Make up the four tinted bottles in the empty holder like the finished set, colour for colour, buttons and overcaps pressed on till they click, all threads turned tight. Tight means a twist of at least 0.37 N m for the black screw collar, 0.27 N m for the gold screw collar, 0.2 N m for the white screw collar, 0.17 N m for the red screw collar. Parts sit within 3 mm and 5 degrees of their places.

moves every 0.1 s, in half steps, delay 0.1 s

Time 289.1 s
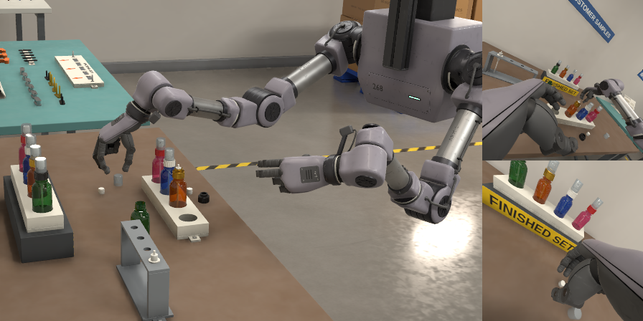C521 R429682697503600501403503477030t515524624i522569625m505570626r489540566l473538560e520649741 L531654644459535584590500543063t515492624i524415625m505415625r489459566l473462559e623680664

R463548528497484503500 L595458465
R477530519499490504500 L595458465
R489516509 L594460467
R499510501 L581466471
R500504500500500500500 L561474478
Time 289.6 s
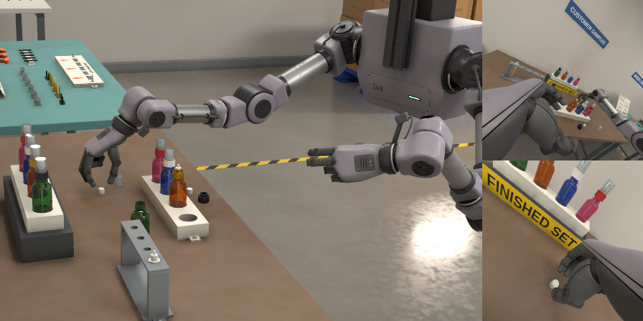C521 R420693704500600500407500464030t515524624i522569625m505570626r489540566l473538560e516648747 L557643636460535585590500543063t515492624i524415625m505415625r489459566l473462559e654674645

L533484487
L514494497
hold
L501500499
hold
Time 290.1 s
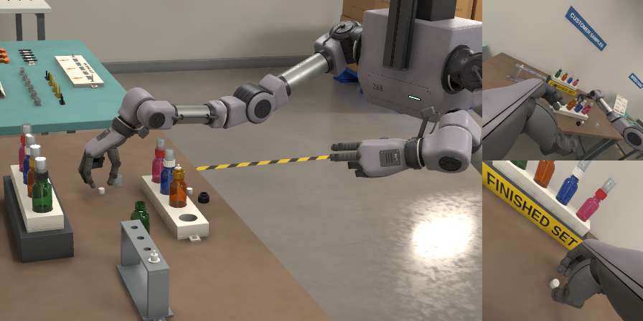C521 R420693704500600500407500464030t515524624i522569625m505570626r489540566l473538560e516648747 L566639633460534585590500543063t515492624i524415625m505415625r489459566l473462559e668666639

hold
R500506500
R500514500t500502500i500498500m500497500
R501520499t500505500i500495500m500494500
R500520497t500505500
